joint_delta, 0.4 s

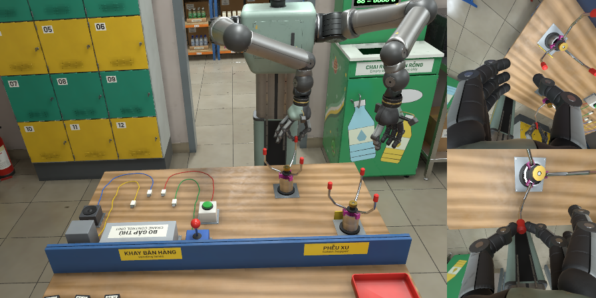R joints 102 -11 -111 108 -71 3 -72, 344 81 208, 6 -8 -100, 17 -98 9, 7, tips 0 -14 143, 23 78 145, 0 11 146, -23 78 144. L joints 120 50 -129 96 -72 17 -99, 544 364 299, -1 -1 -100, 62 -78 0, 37, tips 0 28 145, 23 -26 147, 0 -26 146, -23 -26 146. Torso joints 903. Base. Camera 1760 -17 996, -85 -12 -51, -11 99 -5

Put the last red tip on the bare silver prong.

R496499497501503495502493t500520490i500500500m500467480r500499501 L501501500501500500500499t500500500i500500500m500500500r500500500 B500500500
